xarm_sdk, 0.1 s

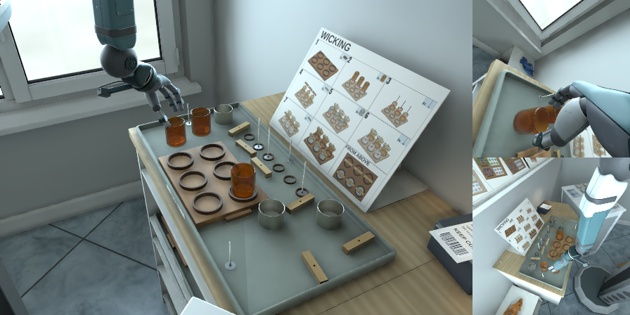R 382 351 92, 34 -8 -94, 32 95 4, 66, tips 15 6 124, 21 87 125, 4 87 125. Camera 426 -598 627, 11 81 -58, 99 -13 0
arm.set_servo_cartesian([381.5, 351.2, 92.1, 177.7, 20.0, 160.6])
arm.set_gripper_position(584)
arm.move_thumb(14.9, 6.3, 124.4)
arm.move_index(21.3, 87.4, 125.4)
arm.move_middle(3.8, 87.1, 125.4)

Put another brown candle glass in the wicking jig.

arm.set_servo_cartesian([382.5, 351.3, 82.0, 177.7, 19.9, 160.6])
arm.move_thumb(15.0, 6.6, 124.4)
arm.move_index(21.3, 87.2, 125.4)
arm.move_middle(3.9, 87.9, 125.4)
